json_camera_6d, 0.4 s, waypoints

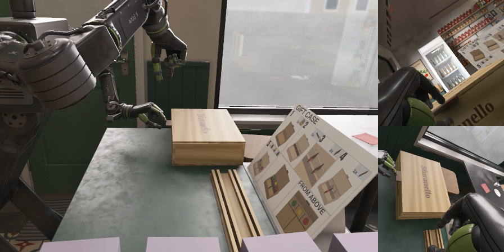R -67 -140 790, -5 92 38, 51 -31 80, 18, tips 15 24 124, 15 70 125, 6 43 74, -10 40 66, -21 39 59. L -116 -12 1187, 78 62 8, -59 69 42, 13, tips 15 -27 124, 15 -66 126, 6 -44 74, -10 -40 66, -22 -39 59. Base. Camera 1347, 4 -92 -38
{"right": {"position": [-0.067, -0.140, 0.790], "rotation": [-0.861, -0.232, 0.454, 0.507, -0.310, 0.804], "gripper": 0.018, "thumb": [0.015, 0.024, 0.124], "index": [0.015, 0.070, 0.125], "middle": [0.006, 0.043, 0.074], "ring": [-0.010, 0.040, 0.066], "little": [-0.021, 0.039, 0.059]}, "left": {"position": [-0.116, -0.012, 1.187], "rotation": [-0.210, 0.373, -0.904, -0.591, 0.688, 0.421], "gripper": 0.013, "thumb": [0.015, -0.027, 0.124], "index": [0.015, -0.066, 0.126], "middle": [0.006, -0.044, 0.074], "ring": [-0.010, -0.040, 0.066], "little": [-0.022, -0.039, 0.059]}, "base": [0.000, 0.000, 0.000]}

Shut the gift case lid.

{"right": {"position": [-0.073, -0.138, 0.787], "rotation": [-0.850, -0.237, 0.470, 0.525, -0.308, 0.793], "gripper": 0.070, "thumb": [0.015, -0.012, 0.123], "index": [0.015, 0.105, 0.123], "middle": [0.006, 0.044, 0.074], "ring": [-0.010, 0.040, 0.065], "little": [-0.021, 0.039, 0.059]}, "left": {"position": [-0.129, -0.020, 1.192], "rotation": [-0.230, 0.375, -0.898, -0.606, 0.667, 0.434], "gripper": 0.069, "thumb": [0.015, 0.011, 0.123], "index": [0.015, -0.105, 0.124], "middle": [0.006, -0.043, 0.074], "ring": [-0.010, -0.040, 0.066], "little": [-0.021, -0.040, 0.059]}, "base": [0.000, 0.000, 0.000]}
